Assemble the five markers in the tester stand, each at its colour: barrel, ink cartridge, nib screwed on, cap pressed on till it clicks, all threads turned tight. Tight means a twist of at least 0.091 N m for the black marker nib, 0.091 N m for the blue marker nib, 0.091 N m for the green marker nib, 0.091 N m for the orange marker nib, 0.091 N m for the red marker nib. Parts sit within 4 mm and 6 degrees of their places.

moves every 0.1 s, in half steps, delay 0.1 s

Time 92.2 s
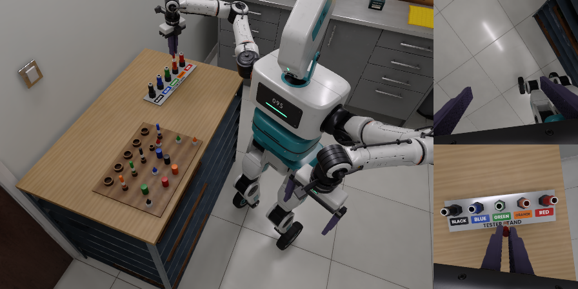C551 R452736596492600506567501574012e531683592 L571709354500600500433500574128e644649371

R516502603502504500500e510508502
R514502603
R513500598502504500500
R511500580
R507502555
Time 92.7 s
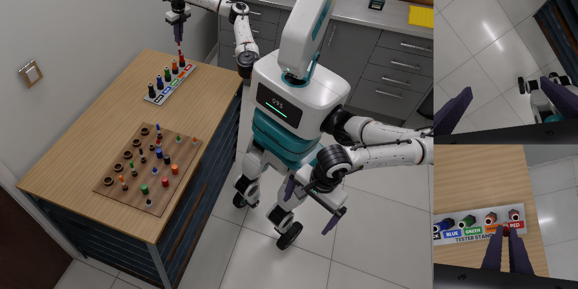C551 R457736622492600506570501572012e531684592 L571709354500600500433500574128e644649371

R503500527
R500500508
hold
hold
R500504500
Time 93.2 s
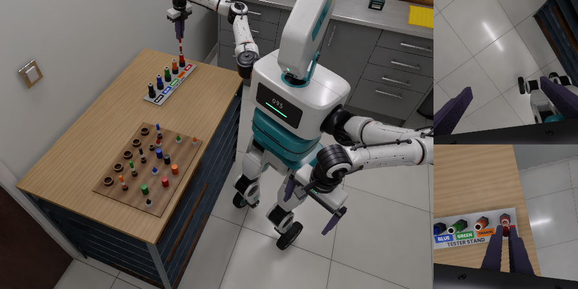C551 R457736626492599507569500572012e530683592 L571709354500600500433500574128e644649371

R500510500
R500512498
R500512500
R500514500
R500516500
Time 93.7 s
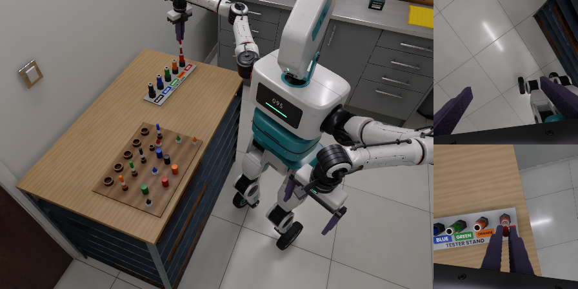C551 R457740626492599507569500572012e531685592 L571709354500600500433500574128e644649371

R500524500
R500534500
R500532500500500500500
hold
hold
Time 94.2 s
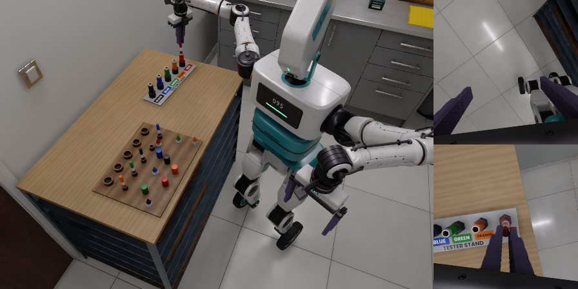C551 R457744626491599507570501572012e532686593 L571710354500600500433500574128e644649371

hold
R498532502e500520502
R498554502
R498566502
R500568500
R500562500
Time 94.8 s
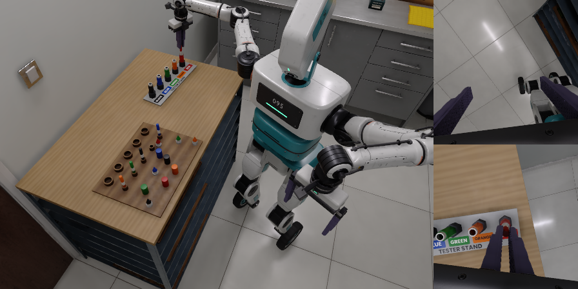C551 R457753626491599507570501572012e533691593 L571709354500600500433500574128e644649371

R500552502
R500540502
R500530502
hold
hold
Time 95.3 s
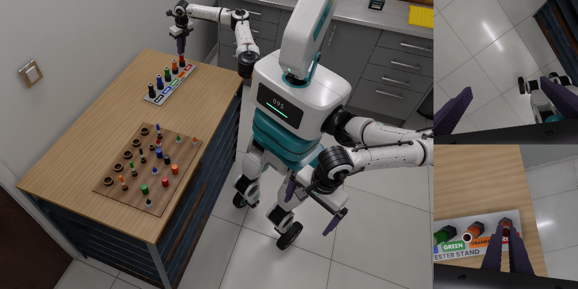C551 R457759626490599508570501572012e533692594 L571710354500600500433500574128e644649371

hold
R500514500
R500502500498500498513
R500500500
hold
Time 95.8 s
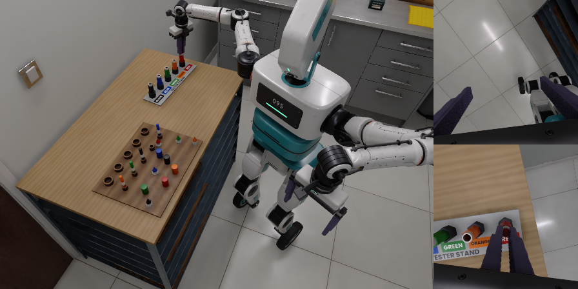C551 R457759626491599508570501572012e533692593 L571709354500600500433500574128e644649371

hold
hold
hold
R500496500
R500474498
